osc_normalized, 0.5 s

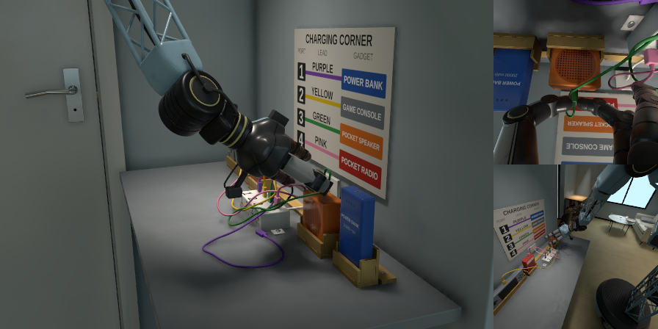R 802 376 121, 75 34 -57, -41 91 0, 5, tips 0 -17 158, 30 105 171, 0 11 161, -30 106 172. Camera 773 -483 393, -11 96 -27, 99 11 -2

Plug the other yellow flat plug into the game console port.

[-0.002, -0.003, 0.003, 0.000, 0.000, 0.000, 1.00, 0.000, 0.000, 0.000, 0.000, 0.000, 0.000, 0.000, 0.000, 0.000, 0.000, 0.000, 0.000]
